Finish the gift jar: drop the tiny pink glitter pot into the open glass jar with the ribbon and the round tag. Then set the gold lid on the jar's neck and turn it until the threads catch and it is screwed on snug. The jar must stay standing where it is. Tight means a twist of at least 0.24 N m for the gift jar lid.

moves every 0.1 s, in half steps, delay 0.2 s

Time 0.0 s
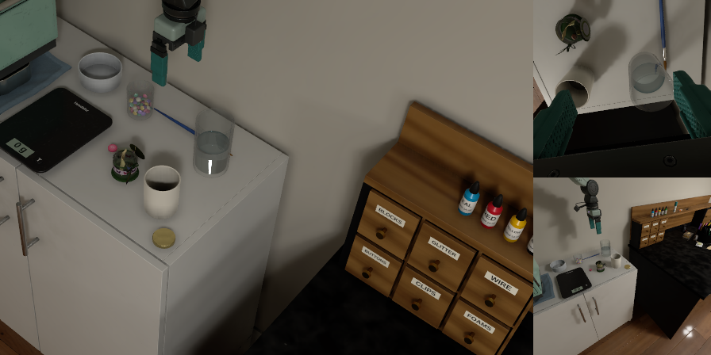C546 R483761564500600500559500580094e422656592

hold
R489510502
R472526507500504500500
R451544511500506500500
R434558516500510500500
R425568517500512500500
R423572518500512500500
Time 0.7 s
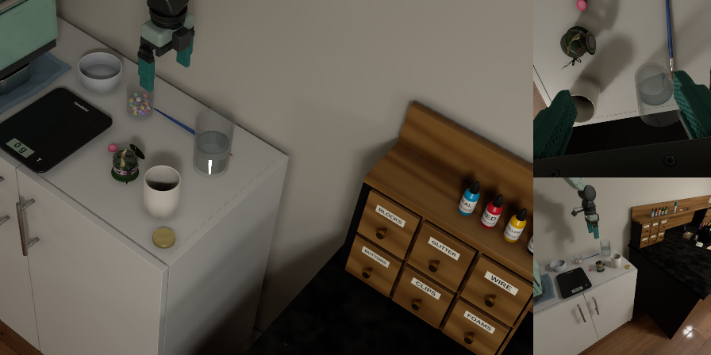C546 R475768566500600500562500579094e421655593

R425570519500512500500
R425568519500512500500
R434560516500510500500
R444550513500508500500
R462532509
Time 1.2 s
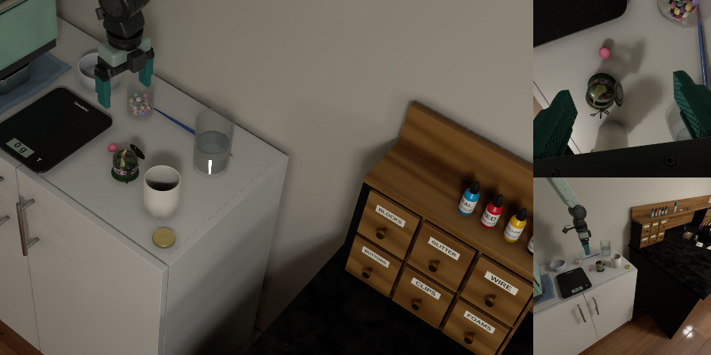C546 R455787571500600500570500571094e422656590

R483514504500502500500
R495506502
hold
hold
R501502498500500500483
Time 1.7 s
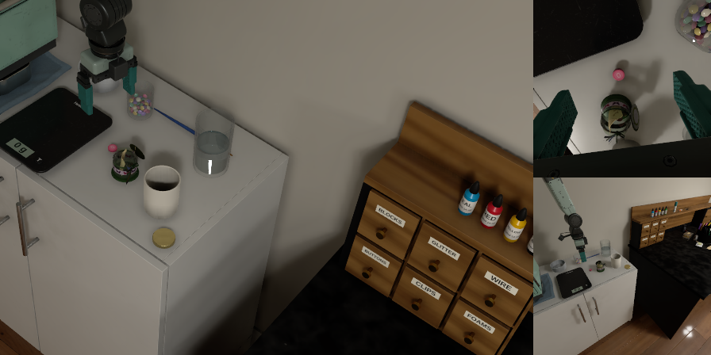C546 R448793573500600500572500569094e423658588

R504516491
R509536482500500500466
R511558476
R510572474500500500468
R508568479
R504552489
